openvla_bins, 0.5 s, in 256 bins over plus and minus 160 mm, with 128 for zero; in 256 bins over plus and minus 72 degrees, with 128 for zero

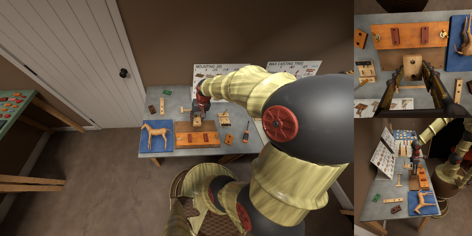R 131 6 778, -1 52 85, -100 3 -3, 51. Base. Head 0 58. Camera 802, 0 -52 -85

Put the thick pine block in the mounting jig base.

128 138 145 128 128 128 81 128 128 128 128 128
